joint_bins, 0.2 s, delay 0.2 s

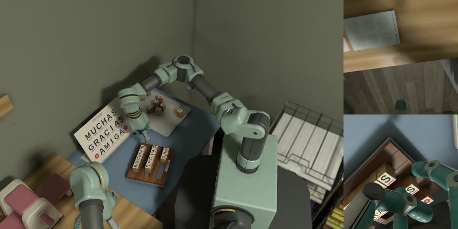R joints 98 46 -94 107 -117 118 5, 441 -237 84, -16 -3 -99, -94 -29 17, 35, tips 0 27 106, 21 12 147, -22 12 147. L joints 126 47 -100 111 -102 120 -67, 411 227 248, 0 0 -100, 0 -100 0, 142, tips 0 82 147, 71 -41 147, -71 -41 147. Torso joints 255. Base. Camera 119 580 1161, 16 -66 -73, -97 -23 0

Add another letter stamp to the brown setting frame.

122 141 136 111 129 128 164 62 128 128 128 128 128 128 128 128 128 128 128 128 128 128 128 128 255 128 128 128 128 128 128 128 128 128 128 128 128 128
